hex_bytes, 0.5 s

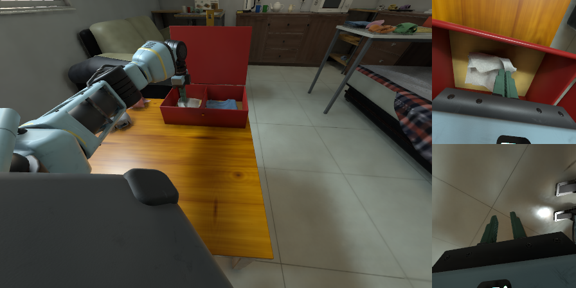R 311 530 -85, -1 100 1, -77 0 -64, 27. L -162 351 680, 0 100 4, 10 -4 99, 2. Base. Head 50 45. Camera 956, 0 71 71, 100 0 0

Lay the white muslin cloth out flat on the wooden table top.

800800800800800800C097977C277D800800800F85800800800800800
